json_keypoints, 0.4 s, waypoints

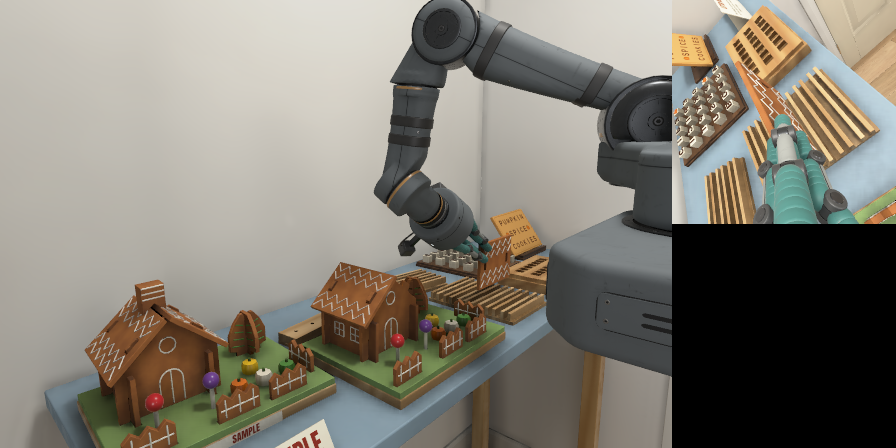R 450 -252 136, -1 -85 -53, -100 1 -1, 13. Base. Camera -9 572 381, 72 -66 -19, -68 -73 -4
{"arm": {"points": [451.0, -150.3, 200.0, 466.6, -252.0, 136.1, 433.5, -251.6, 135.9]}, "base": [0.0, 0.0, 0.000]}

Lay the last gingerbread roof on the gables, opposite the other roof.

{"arm": {"points": [451.2, -150.8, 207.2, 464.2, -253.0, 144.1, 436.1, -252.6, 144.0]}}
